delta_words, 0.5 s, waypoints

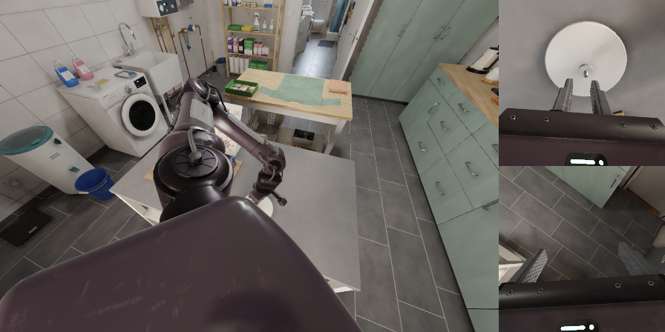R 539 396 -338, 56 83 1, 31 -20 -93, 110. L 42 678 369, -12 98 13, -75 -1 -66, 26. Base. Head 65 50. Camera 1619, 0 77 64, 100 0 0

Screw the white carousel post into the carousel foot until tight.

R up 1 away 1 tipaway 0 L up 42 tipaway 0 B500500500 E500500
